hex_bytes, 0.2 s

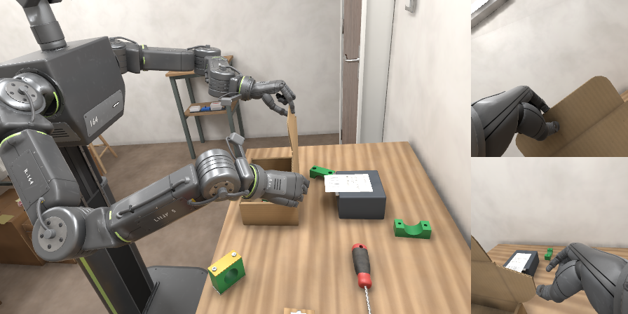R 58 396 524, 24 70 67, 94 0 -34, 16, tips 13 19 105, 13 59 106, 5 37 62, -8 34 56, -18 33 50. L 93 317 738, 55 80 -25, -79 60 16, 0, tips 13 -30 104, 15 -43 104, 5 -36 60, -8 -34 54, -17 -33 49. Base. Camera 589, -8 50 86, 99 16 0

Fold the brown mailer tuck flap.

800800800800800800CC28008008008008008008008008008008008008008008007FE86C7D18DE7FB821FFF8008008007F87EF8078007FF7E27F48007F07FA8007EB800800800
